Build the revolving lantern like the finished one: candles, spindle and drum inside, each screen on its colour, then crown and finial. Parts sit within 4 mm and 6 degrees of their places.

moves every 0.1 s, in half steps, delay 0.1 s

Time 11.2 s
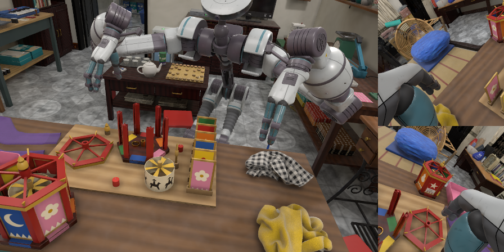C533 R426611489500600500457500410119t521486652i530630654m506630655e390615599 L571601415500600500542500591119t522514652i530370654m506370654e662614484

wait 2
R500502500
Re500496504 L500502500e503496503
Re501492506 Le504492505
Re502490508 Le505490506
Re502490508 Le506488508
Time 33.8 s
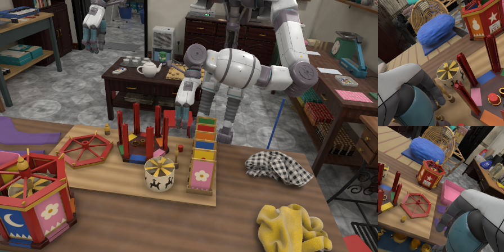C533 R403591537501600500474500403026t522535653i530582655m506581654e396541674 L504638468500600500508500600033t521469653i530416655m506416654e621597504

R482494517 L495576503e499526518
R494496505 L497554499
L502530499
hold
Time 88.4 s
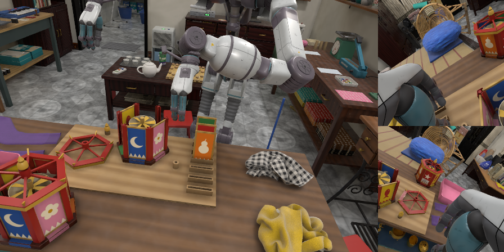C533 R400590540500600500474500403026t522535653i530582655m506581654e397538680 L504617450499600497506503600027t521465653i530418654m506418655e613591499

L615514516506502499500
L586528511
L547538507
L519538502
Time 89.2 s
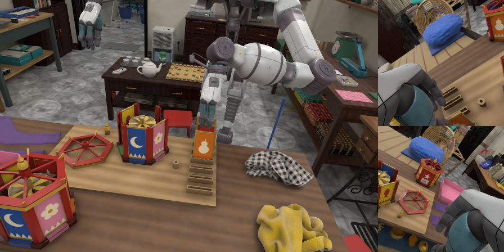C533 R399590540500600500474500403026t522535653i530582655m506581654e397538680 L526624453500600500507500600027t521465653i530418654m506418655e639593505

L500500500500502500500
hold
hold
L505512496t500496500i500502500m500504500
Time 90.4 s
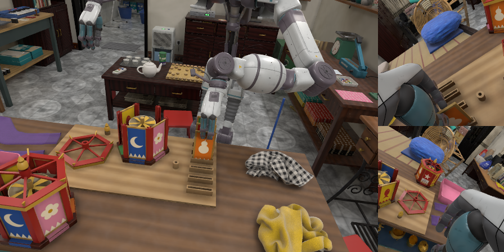C533 R399590540500600500474500403026t522535653i530582655m506581654e397538680 L528637452500600500508500600007t521456653i529427654m506430655e641597508

Lt500498500i500504500m500502500
Lt500500499i500504500m500500499
L500498500i500505500
L500484500t500498499i500501500m500502499
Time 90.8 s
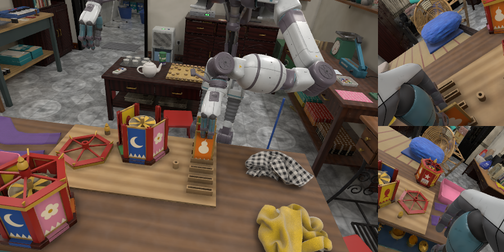C533 R400590540500600500474500403026t522535653i530582655m506581654e397538680 L528637452500600500508500600004t521455653i529432655m505432655e641597508

L500464500t501491498i500502499m501504499
L496438502500504500500t501486496i500504497m501505498
L487418506500510500500t501484495i500508496m501506497
L463398519500526500500e481460469
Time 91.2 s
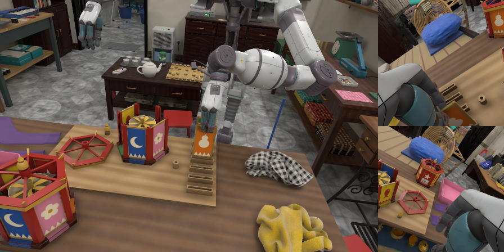C533 R400590540500600500474500403026t522535653i530582655m506581654e397538680 L527629452500600500510500600000t522453653i530431654m506433655e641595507

L436392534502542499500t501487496e470454463
L413400546502558499500e458456462
L399410553500568500500e451460465
L393416555500574500500
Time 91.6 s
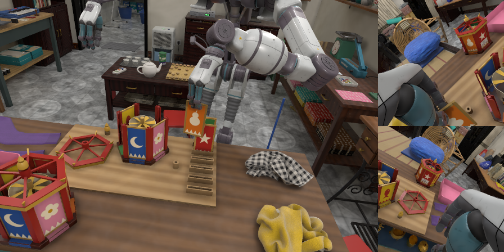C533 R400590540500600500474500403026t522535653i530582655m506581654e397538680 L514608459500600500540500592000t522452653i530432654m506433655e636587500

L394414553501574502500
L401420552501570502500
L410432548501562502500
L429456537501550502500
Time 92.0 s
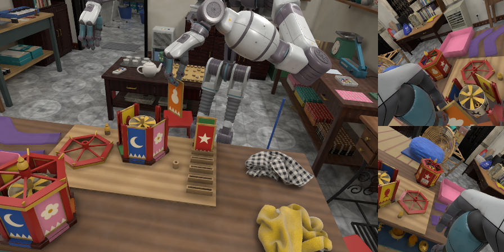C533 R400590540500600500474500403026t522535653i530582655m506581654e397538680 L494592470501600499579500562000t522452653i530432654m506433655e623579494

L448484526503536501500
L473516513503520501500
L489530505
L500526500
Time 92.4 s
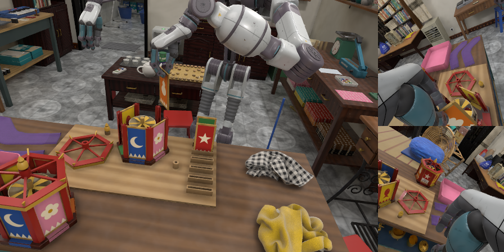C533 R399590540500600500474500403026t522535653i530582655m506581654e397538680 L484590474501600500590499543000t522452653i530432654m506433655e614576492

hold
hold
hold
hold
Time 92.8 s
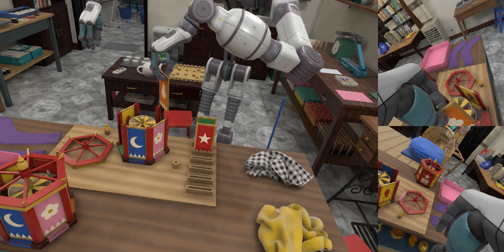C533 R400590540500600500474500403026t522535653i530582655m506581654e397538680 L485592474500600500590500543000t522452653i530432654m506433655e615578493

hold
L500500500
L498498501
hold
hold
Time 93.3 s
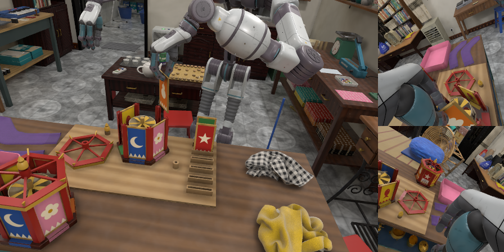C533 R400590540500600500474500403026t522535653i530582655m506581654e397538680 L484592474500600500590500543000t522452653i530432654m506433655e614578493

hold
L500504500495506503500
L500510500492514506500
L502520499494512505500e520506504
L501528497
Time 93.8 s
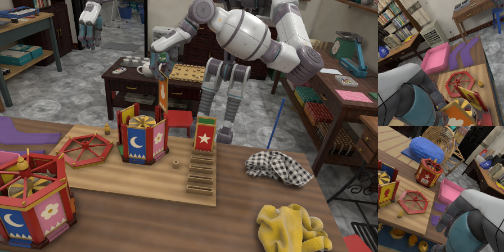C533 R399590540500600500474500403026t522535653i530582655m506581654e397538680 L484593474498600497592503540000t522452653i530432654m506433655e616579493

L501538497
L498552501
L500574500
L500592500
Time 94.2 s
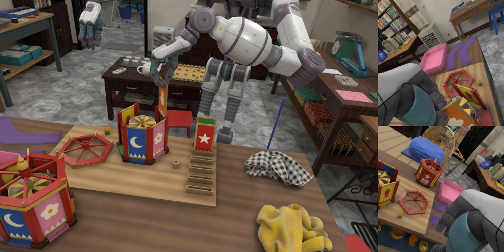C533 R400590540500600500474500403026t522535653i530582655m506581654e397538680 L484601474497600496593504537000t522452653i530432654m506433655e618582495

L502606499
L500604500
L500594500
L498578501t501488496m500507497e508526518
